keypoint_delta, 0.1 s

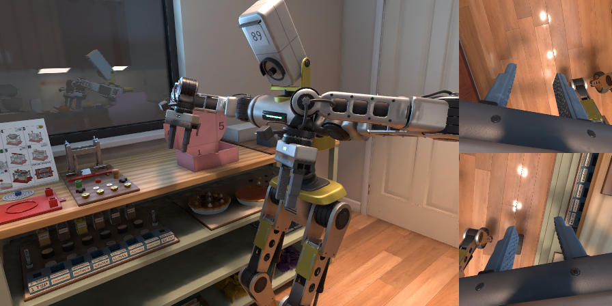R -192 257 1037, -23 96 -15, -86 -12 50, 49. L 111 279 621, -22 96 -16, -20 11 97, 51. Base. Camera 453, -1 27 96, 100 4 0

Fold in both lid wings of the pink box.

R500500500 L501500500499500501499500501 B534500500
